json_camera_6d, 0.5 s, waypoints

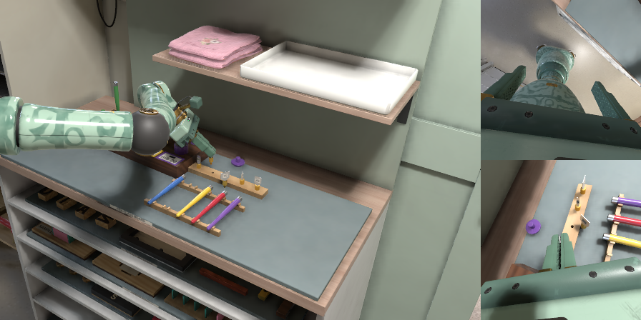R -82 -24 1295, 67 66 34, -6 51 -86, 3. L -689 -242 1100, -5 85 52, 99 10 -7, 110. Base. Camera 1609, 5 -85 -52
{"right": {"position": [-0.082, -0.024, 1.295], "rotation": [0.738, -0.555, -0.385, -0.061, 0.513, -0.856], "gripper": 0.003}, "left": {"position": [-0.689, -0.242, 1.100], "rotation": [0.111, -0.512, 0.852, 0.993, 0.096, -0.072], "gripper": 0.110}, "base": [0.000, 0.000, 0.000]}

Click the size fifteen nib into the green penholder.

{"right": {"position": [-0.244, -0.126, 1.324], "rotation": [0.504, -0.826, -0.254, 0.422, 0.492, -0.762], "gripper": 0.000}, "left": {"position": [-0.689, -0.242, 1.100], "rotation": [0.111, -0.513, 0.851, 0.993, 0.096, -0.072], "gripper": 0.110}, "base": [0.000, 0.000, 0.000]}
